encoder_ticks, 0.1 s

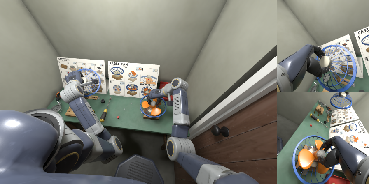R joints -28 38 19 69 25 -96 -73, 497 32 146, 0 0 -100, 1 100 0, 24, tips 14 26 124, 25 66 125, 5 65 125, -10 40 61, -21 40 55. L joints -17 16 64 119 -3 -57 -8, 436 499 291, 42 34 -84, -57 -62 -54, 37, tips 15 -20 124, 25 -73 125, 7 -71 126, -10 -43 56, -22 -42 51. Torso joints 705. Base. Camera 106 23 740, 60 18 -78, 29 -96 0
1732,2478,2261,2836,2327,958,1219,24,14,26,124,25,66,125,5,65,125,-10,40,61,-21,40,55,1850,2227,2774,3407,2010,1405,1956,37,15,-20,124,25,-73,125,7,-71,126,-10,-43,56,-22,-42,51,705,0,0,2048

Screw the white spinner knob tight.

1654,2384,2291,2981,2235,1089,1515,9,20,65,107,21,46,117,5,47,117,-10,40,58,-21,40,53,1850,2227,2773,3406,2009,1406,1957,22,20,-63,106,22,-51,118,5,-52,119,-10,-43,56,-21,-42,51,705,0,0,2048
